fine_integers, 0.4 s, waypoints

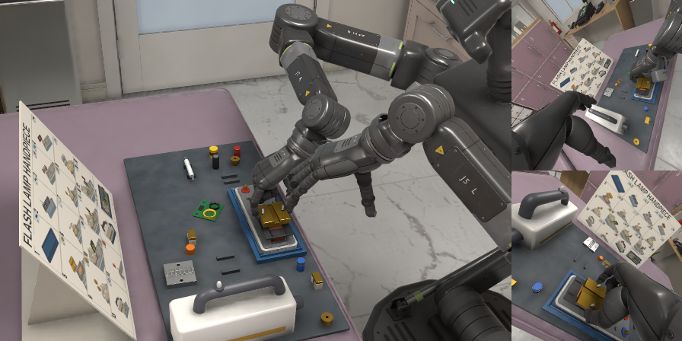R 525 -88 80, 0 1 -100, 100 -3 0, 34, tips 15 13 124, 15 79 125, 7 45 62, -10 43 56, -22 42 51. L 522 148 291, 0 0 -100, -77 64 0, 96, tips 15 12 123, 21 -106 124, 4 -106 125, -13 -107 122, -28 -104 102. Camera 922 867 950, -28 -75 -60, -94 33 3
52501,-8763,8031,-22437,-21807,-94,3379,1468,1298,12417,1482,7860,12538,654,4493,6231,-970,4308,5564,-2204,4198,5118,52155,14837,29111,13275,-28458,14,9600,1510,1200,12309,2107,-10567,12423,400,-10622,12529,-1252,-10688,12155,-2813,-10439,10221

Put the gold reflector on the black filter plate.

52478,-8819,7036,-22434,-21811,-104,1826,1529,2787,12233,1626,6318,12332,655,4445,6255,-983,4247,5585,-2163,4159,5132,52157,14843,29112,13275,-28460,2,9600,1510,1200,12309,2107,-10567,12423,400,-10622,12529,-1252,-10688,12155,-2813,-10439,10221
